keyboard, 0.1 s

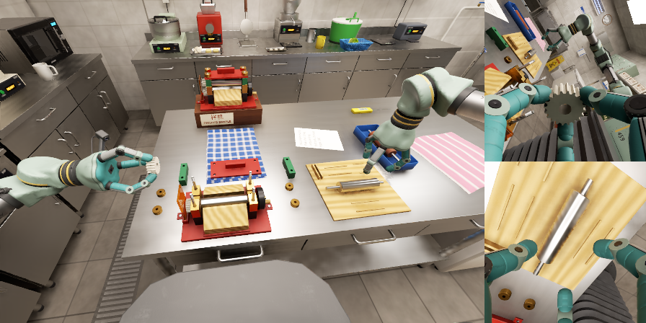R 412 429 420, 0 100 0, 13 0 -99, 66, tips 0 -41 147, 36 20 147, -36 20 146. L -218 332 318, 99 -1 12, -1 -100 0, 33, tips 0 24 145, 22 -12 146, -21 -12 146. Base. Head -7 45. Camera 570, 0 70 71, 100 0 0

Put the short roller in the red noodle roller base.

R> f15 L> x15
